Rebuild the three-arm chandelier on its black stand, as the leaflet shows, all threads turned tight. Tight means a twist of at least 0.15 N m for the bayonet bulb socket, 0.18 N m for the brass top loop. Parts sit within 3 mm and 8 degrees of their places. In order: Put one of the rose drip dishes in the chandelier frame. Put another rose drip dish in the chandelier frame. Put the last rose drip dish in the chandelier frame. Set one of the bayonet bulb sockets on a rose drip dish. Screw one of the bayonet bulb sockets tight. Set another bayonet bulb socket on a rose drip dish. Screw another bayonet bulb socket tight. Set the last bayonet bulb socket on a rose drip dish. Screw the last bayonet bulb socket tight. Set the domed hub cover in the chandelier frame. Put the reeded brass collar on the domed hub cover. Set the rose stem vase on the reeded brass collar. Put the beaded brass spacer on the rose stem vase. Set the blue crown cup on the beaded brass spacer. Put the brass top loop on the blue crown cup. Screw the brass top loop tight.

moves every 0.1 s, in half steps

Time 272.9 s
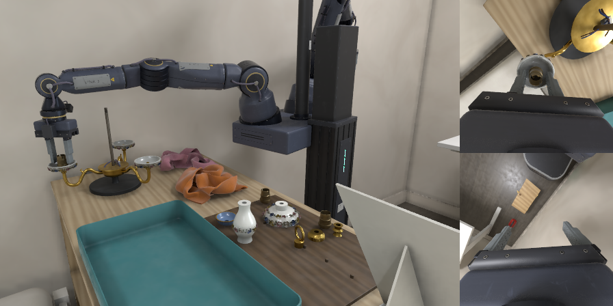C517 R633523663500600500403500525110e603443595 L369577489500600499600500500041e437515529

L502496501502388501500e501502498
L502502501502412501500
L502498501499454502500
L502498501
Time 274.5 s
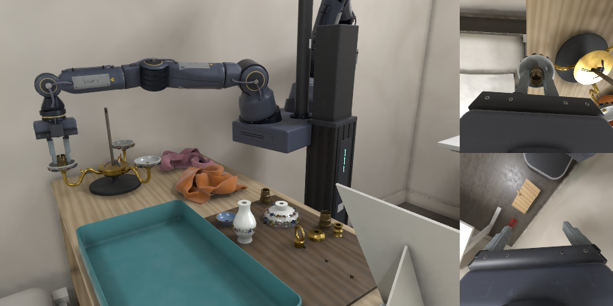C517 R633523663500600500403500525110e603442595 L369577489500600500589500545027e437515529

L504498502500602500500
L504498500500610500500
L502498501500614500500
L502498501500612500500e502506501
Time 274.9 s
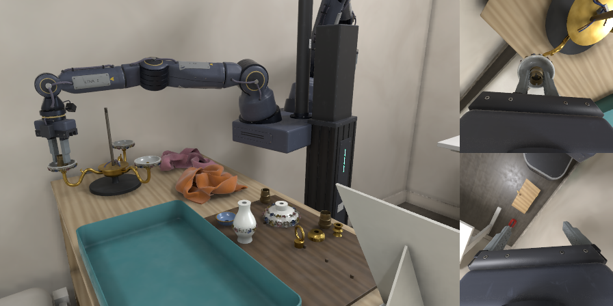C517 R633523663500600500403500525110e603442595 L369577489500600500594500466027e437514529

L502498501500612500500
L502498501500610500500
L502498501500612500500
L502498501500612500500
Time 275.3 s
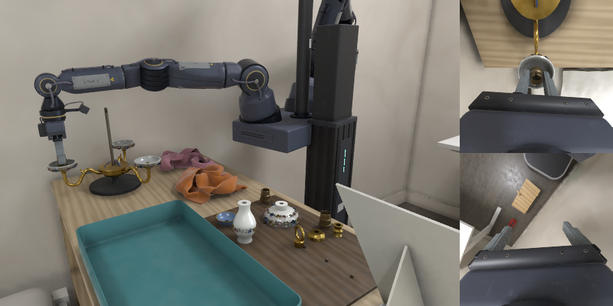C517 R633523663500600500403500525110e603442595 L369577489500600500538500408027e437515528

L502498501500612500500
L502498501500612500500
L504498502500612500500
L504498502500612500500e498502508
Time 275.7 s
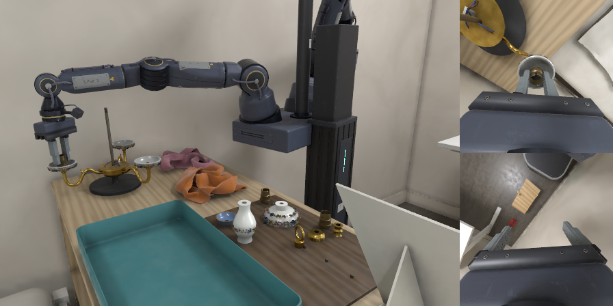C517 R633523663500600500403500525110e603442595 L369577489500600500456500410027e437514528

L504498502500610500500
L504498502500610500500
L504498502500610500500
L504498502500610500500
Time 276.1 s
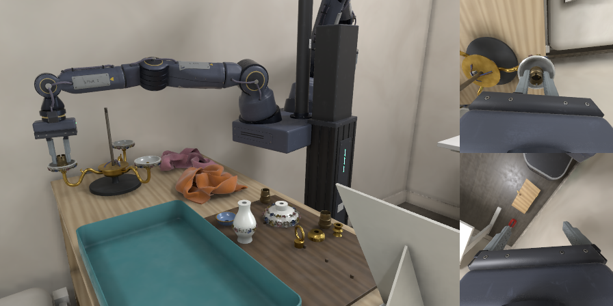C517 R633523663500600500403500525110e603442595 L369577489500600500404500471027e437514528

L504498502500612500500
L504498502500612500500
L504498502500610500500
L504498502500612500500
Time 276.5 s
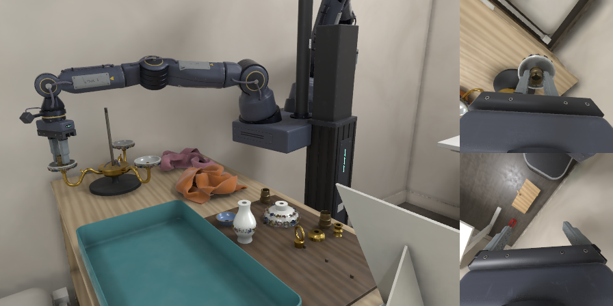C517 R633523663500600500403500525110e603442595 L369577489500600500414500551027e437513528

L504498502500590500500e498504504
L504498502500542500500
L504498502500510500500
hold
